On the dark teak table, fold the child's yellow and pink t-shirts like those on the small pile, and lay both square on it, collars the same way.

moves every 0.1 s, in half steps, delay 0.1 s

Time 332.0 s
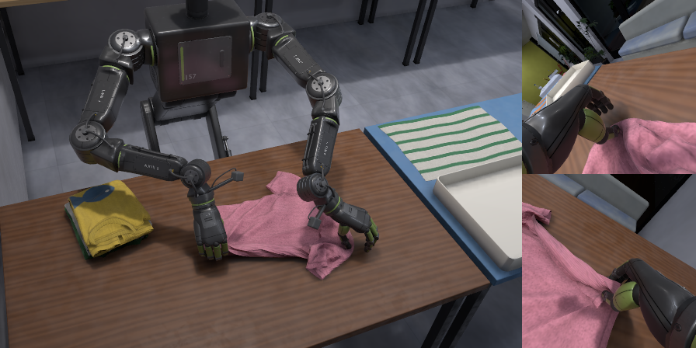C543 R492781478512599509527505404001t516542622i521558625m504557624r487554621l473556609e405728522 L585779486523597495406524524033t515476624i521428625m504428625r488427622l472426610e560711567

R500496503 L510450508500498506500t500502500
L518446514502498511500
L527450518504496513500
L537452526505496514500t500501500
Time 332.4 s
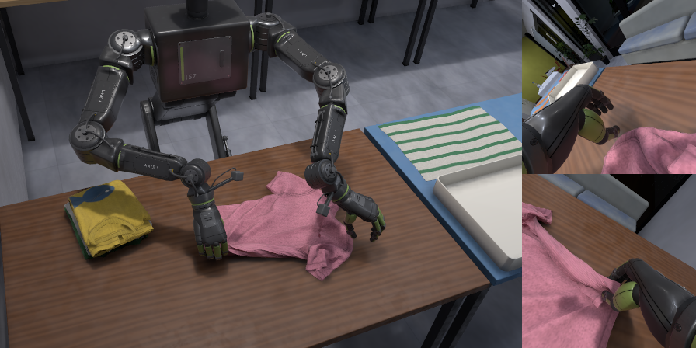C543 R492781478512599509527505404001t516542622i521558625m504557624r487554621l473556609e405728522 L587769487518598496404518523034t515478624i521428625m504428625r488427622l472426610e563705569

L540456532504496516500
L542462534502496514500
L541470533502498511500
L533480527502498509500
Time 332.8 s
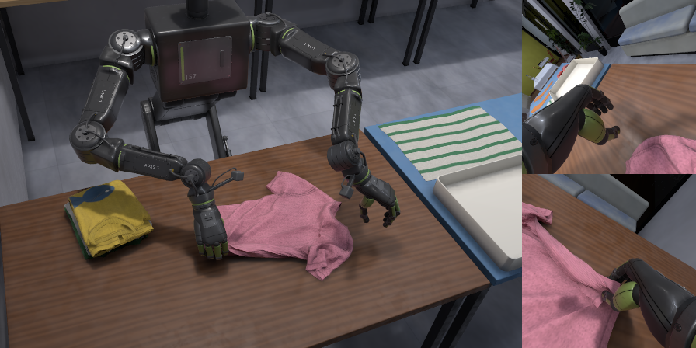C543 R492781478512599509527505404001t516542622i521558625m504557624r487554621l473556609e405728522 L597760495506600499402506520035t515478624i521428625m504428625r488427622l472426610e573699577

L522488518501498507500
hold
L501496504
hold
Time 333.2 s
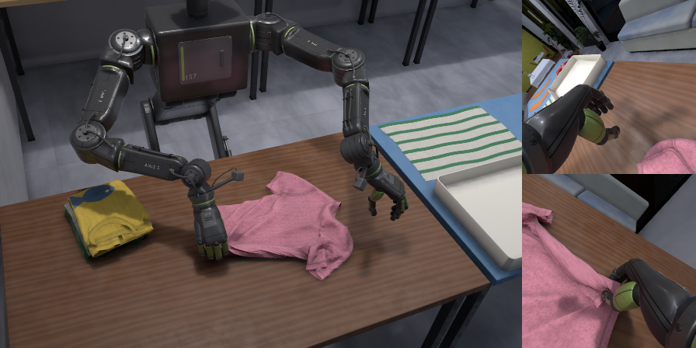C543 R492781478512599509527505404001t516542622i521558625m504557624r487554621l473556609e405728522 L600759497503600499402503520035t515478624i521428625m504428625r488427622l472426610e575698579

hold
L499498501
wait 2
R498498504 B501500500
R495498510 B504500500
R492498515 B507500500
